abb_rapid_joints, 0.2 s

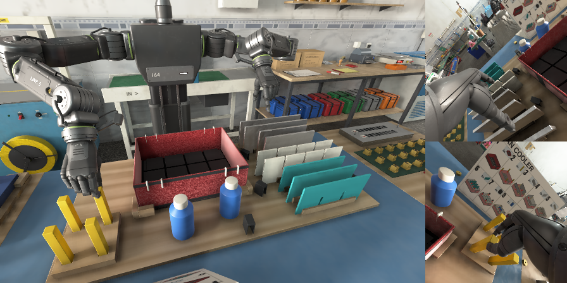R joints 93 47 -104 89 62 -53 55, 633 -236 136, 0 0 -100, 100 0 0, 7, tips 13 24 105, 13 50 105, 5 37 62, -9 34 55, -18 33 49. L joints 74 75 -64 134 63 -80 58, 448 259 228, 0 0 -100, -100 0 0, 61, tips 13 11 103, 13 -89 104, 5 -37 62, -8 -34 56, -18 -33 50. Torso joints 729. Base. Camera 1034 -86 482, -82 25 -52, 28 96 1
T_ROB_R: MoveAbsJ [92.9,46.9,-104.2,88.8,62.1,-52.6,54.6], vmax, fine, tool0;
T_ROB_R: g_MoveTo 7.1;
T_ROB_R: Set_thumb [12.8,23.9,104.7];
T_ROB_R: Set_index [13.0,50.5,105.4];
T_ROB_R: Set_middle [5.5,36.7,61.8];
T_ROB_R: Set_ring [-8.6,33.6,54.9];
T_ROB_R: Set_little [-17.8,32.7,49.4];
T_ROB_L: MoveAbsJ [73.9,75.1,-64.3,133.9,62.9,-80.1,58.2], vmax, fine, tool0;
T_ROB_L: g_MoveTo 60.9;
T_ROB_L: Set_thumb [12.7,10.6,103.2];
T_ROB_L: Set_index [12.9,-88.9,103.9];
T_ROB_L: Set_middle [5.0,-36.8,62.3];
T_ROB_L: Set_ring [-8.5,-33.8,55.8];
T_ROB_L: Set_little [-18.1,-33.2,49.9];
Set_torso [729.5];
Set_base [0.0,0.0,0.0];

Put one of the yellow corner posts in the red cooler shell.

T_ROB_R: MoveAbsJ [96.9,47.5,-102.7,89.8,66.2,-56.5,51.8], vmax, fine, tool0;
T_ROB_R: g_MoveTo 0.0;
T_ROB_R: Set_thumb [13.8,37.6,99.9];
T_ROB_R: Set_index [15.2,38.1,100.0];
T_ROB_R: Set_middle [5.5,36.7,59.1];
T_ROB_R: Set_ring [-8.6,33.6,51.9];
T_ROB_R: Set_little [-17.4,32.7,48.2];
T_ROB_L: MoveAbsJ [75.5,74.3,-68.9,127.4,61.7,-75.4,54.2], vmax, fine, tool0;
T_ROB_L: g_MoveTo 60.6;
T_ROB_L: Set_thumb [12.6,10.4,103.3];
T_ROB_L: Set_index [13.3,-89.1,104.2];
T_ROB_L: Set_middle [4.8,-36.3,63.1];
T_ROB_L: Set_ring [-8.5,-33.9,55.7];
T_ROB_L: Set_little [-17.9,-33.3,49.9];
Set_base [-0.1,-0.1,0.0];
